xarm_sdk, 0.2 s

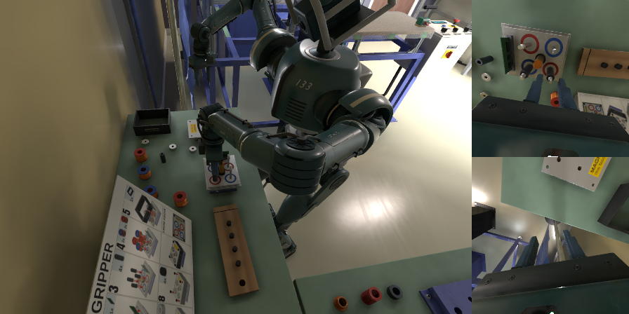R 258 -431 156, 0 0 -100, 95 30 0, 50. L 383 41 123, -1 0 -100, 33 94 -1, 29. Base. Camera 554 527 728, -31 -61 -73, -91 41 4
right.set_servo_cartesian([258.0, -430.6, 156.2, 179.9, -0.1, 107.4])
right.set_gripper_position(383)
left.set_servo_cartesian([382.6, 41.2, 123.5, -179.6, -0.6, 160.7])
left.set_gripper_position(227)
base.move(0.0, 0.0, 0.0)

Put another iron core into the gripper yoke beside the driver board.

right.set_servo_cartesian([257.8, -430.9, 156.3, 179.9, -0.1, 107.4])
left.set_servo_cartesian([376.9, 18.9, 160.7, -179.6, -3.7, 169.6])
left.set_gripper_position(280)
